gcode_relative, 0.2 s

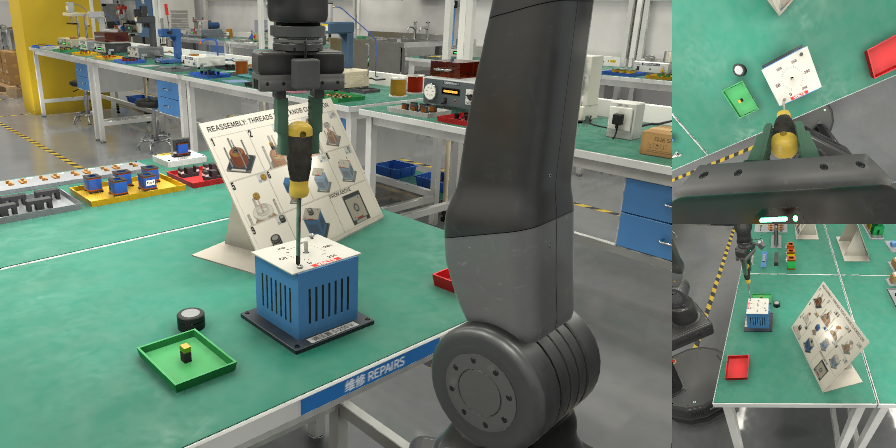R 353 -247 293, 1 1 -100, -83 -56 -1, 31. Base. Camera 86 553 469, 25 -91 -32, -96 -26 1

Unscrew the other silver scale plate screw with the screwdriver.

G91 G1 X-0.6 Y-0.4 Z0.0 A0.0 B0.3 C25.6 S21.4
